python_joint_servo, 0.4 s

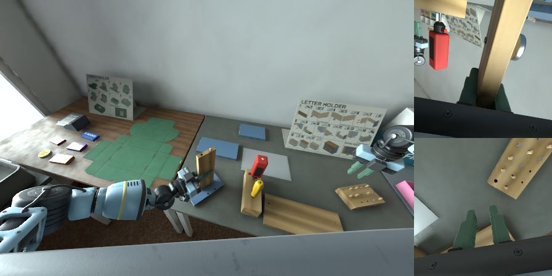R joints 76 81 -76 78 -91 76 -142, 393 -626 926, 0 0 -100, -66 -75 0, 22. L joints 68 30 -106 92 -94 -35 -27, 459 -28 894, 52 -85 2, 85 52 0, 16. Torso joints 495. Base. Head -3 45. Camera 125 -4 1423, 71 -4 -70, -5 -100 0
right.servo_j([1.321, 1.416, -1.330, 1.356, -1.592, 1.332, -2.482])
right.gripper.move(0.022)
left.servo_j([1.181, 0.531, -1.853, 1.608, -1.649, -0.604, -0.479])
left.gripper.move(0.016)
torso.move(0.495)
base.move(0.000, 0.000, 0.000)
head.move(-0.052, 0.778)

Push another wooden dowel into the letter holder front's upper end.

right.servo_j([1.162, 1.414, -1.387, 1.215, -1.504, 1.122, -2.638])
left.servo_j([1.181, 0.531, -1.854, 1.607, -1.649, -0.604, -0.478])
left.gripper.move(0.000)
